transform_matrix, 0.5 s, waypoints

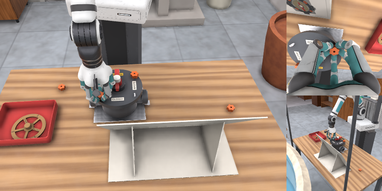R 488 112 124, 0 0 -100, -54 -84 0, 21, tips 0 -19 146, 19 -6 147, 11 15 146, -12 15 146, -18 -6 146. Camera 969 345 724, -64 -11 -76, -17 99 1
matrix: 0.839 -0.544 0.000 0.488 -0.544 -0.839 0.001 0.112 0.000 -0.001 -1.000 0.124; gripper: 0.021; thumb: 0.000 -0.019 0.146; index: 0.019 -0.006 0.147; middle: 0.011 0.015 0.146; ring: -0.012 0.015 0.146; little: -0.018 -0.006 0.146

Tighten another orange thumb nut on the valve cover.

matrix: 0.817 -0.577 0.003 0.488 -0.577 -0.817 0.001 0.113 0.001 -0.003 -1.000 0.128; gripper: 0.026; thumb: 0.000 -0.022 0.145; index: 0.021 -0.007 0.146; middle: 0.013 0.018 0.146; ring: -0.013 0.018 0.146; little: -0.021 -0.007 0.146
